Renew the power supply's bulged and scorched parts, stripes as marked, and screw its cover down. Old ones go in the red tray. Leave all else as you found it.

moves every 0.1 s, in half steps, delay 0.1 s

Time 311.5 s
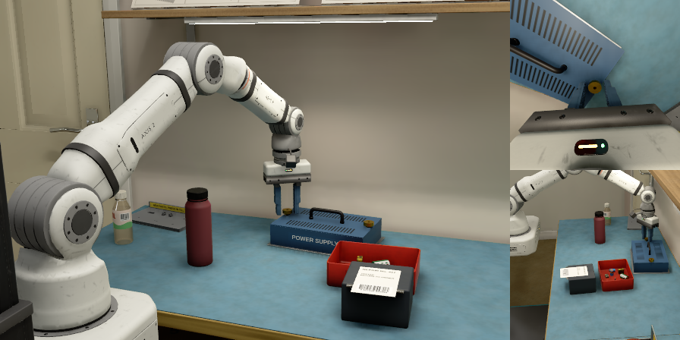C515 R519625622500600500403500475034e472527552

R500500500500390500500
R500498500500390500500
R500498500499392498500
R500500500499392498500
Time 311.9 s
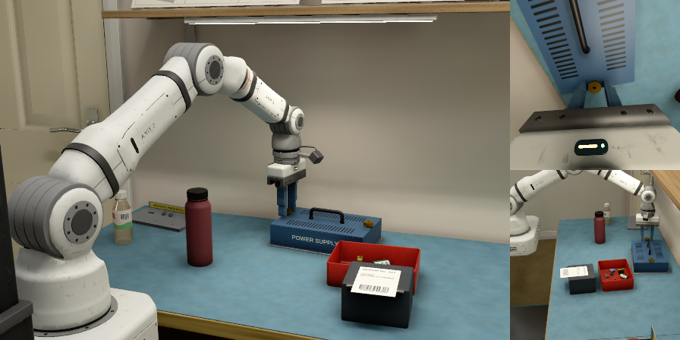C515 R519625622500600499453499412034e472528552

R500498500500392500500
R500498500500392500500
R500500500500390500500
R499500498500398500500
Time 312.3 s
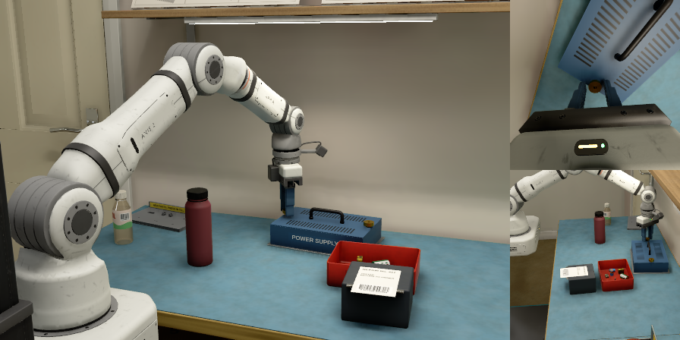C515 R519625622500600500532500405034e472528552

R499500498500438500500
R500498500500478500500
hold
R500500500500500500466
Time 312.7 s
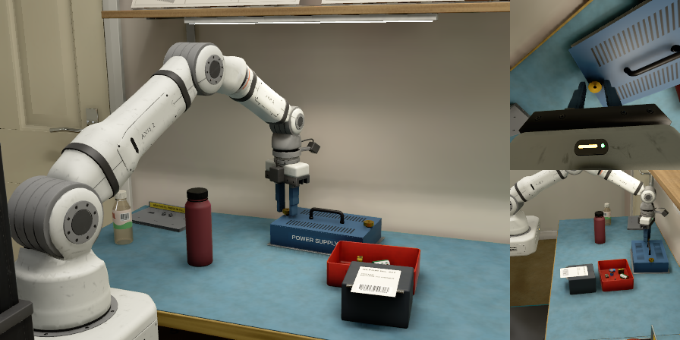C515 R519625622500600500566500425034e472528552

hold
hold
hold
hold
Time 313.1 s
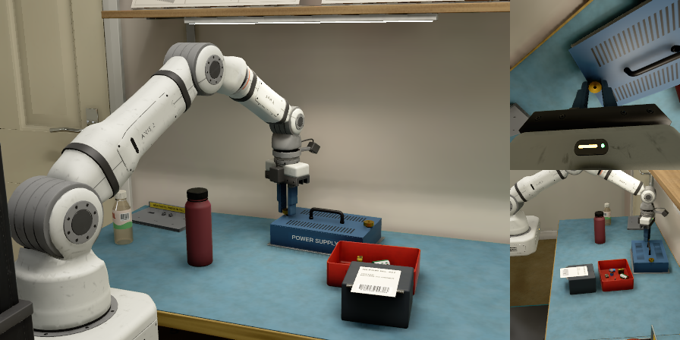C515 R519625622500600500566500425023e472528552

hold
R500500500500546500500
R500500500500592500500
R500500500500608500500
R500500500500608500500
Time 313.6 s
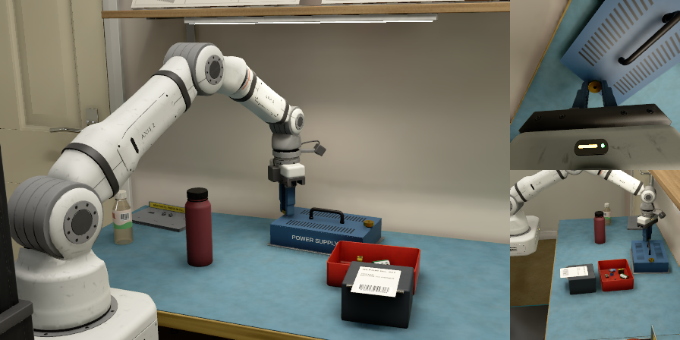C515 R519625622500600500527500404023e472528552

R500500500500608500500
R500500500502608499500
R499500498502610499500
R499500498501610502500
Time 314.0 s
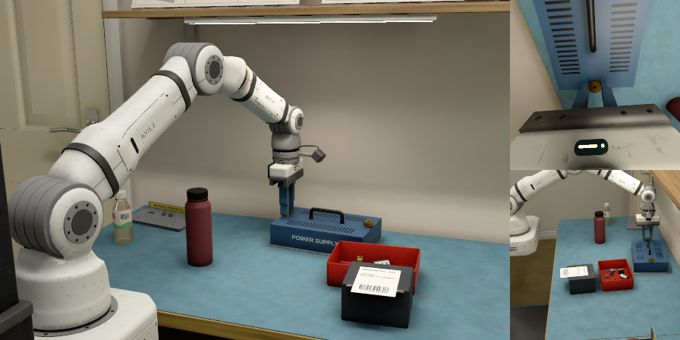C515 R519625622500600500448500414023e472528552

R499500498501608502500
R499500498500608500500
R499500498500610500500
R499500498501610502500
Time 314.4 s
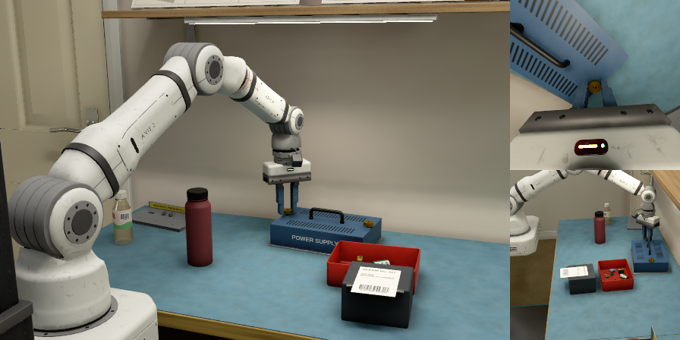C515 R519625622500600500402500480023e472528552

R499500498501608502500
R499500498500608500500
R499500498501610502500
R498500499502610501500
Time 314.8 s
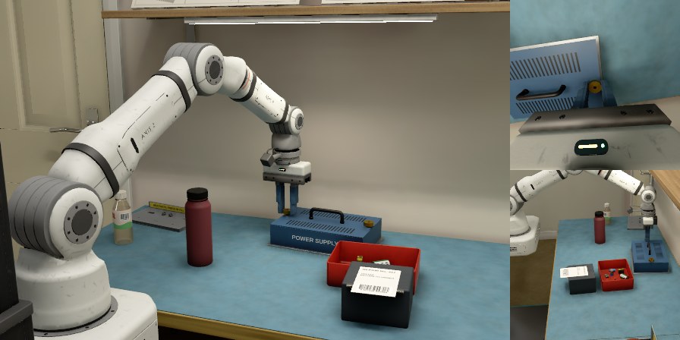C515 R519625622500600499419501558023e472528552

R498500499501608502500
R498500499501608502500
R498500499501610502500
R498500499502610499500
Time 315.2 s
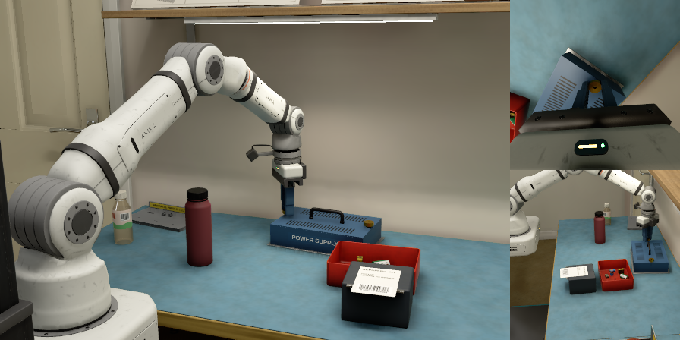C515 R520625622500600499487501599023e472528552

R498500499502608499500
R498500499502608501500
R498500499502608501500
R498500501501608502500
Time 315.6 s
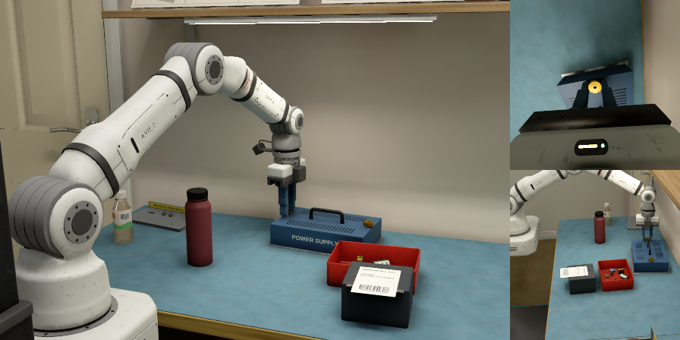C515 R519625622500600500564500577023e472528552

R498500501500610500500
R498500501500610500500
R498500501502608501500
R498500501502602499511
